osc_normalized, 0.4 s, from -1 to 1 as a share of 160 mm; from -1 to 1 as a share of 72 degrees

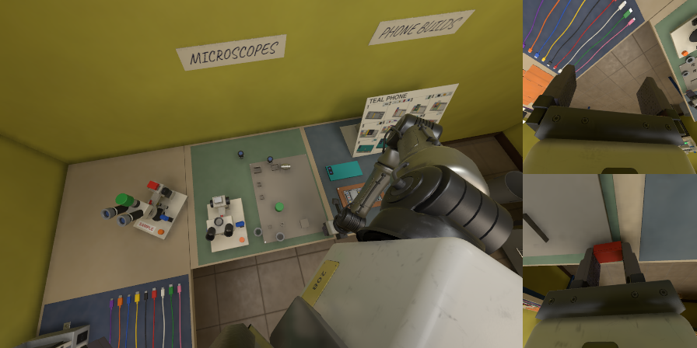R 10 -291 785, 1 16 -99, -63 -76 -13, 35. L 325 375 1142, 0 0 -100, 0 -100 0, 94. Base. Head -50 69. Camera 196 -43 1646, 23 -28 -93, -77 -64 0

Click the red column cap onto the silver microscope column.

[0.014, 0.005, 0.098, 0.000, 0.000, 0.000, 0.98, 0.000, 0.000, 0.000, 0.000, 0.000, 0.000, -1.00, 0.000, 0.000, 0.000, 0.000, 0.000]
